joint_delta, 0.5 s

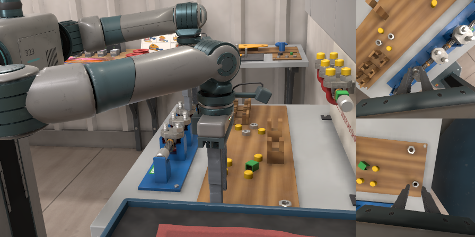R joints 92 43 -88 84 -89 93 -139, 685 -307 49, -1 1 -100, 1 -100 -1, 40. L joints 95 33 -85 114 -83 95 -131, 534 119 89, 0 0 -100, -54 -84 0, 23. Torso joints 612. Camera 818 -1006 447, -27 91 -33, 96 26 -6

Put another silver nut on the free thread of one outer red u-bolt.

R495501498503493493502500 L494501506506494502457515 T501
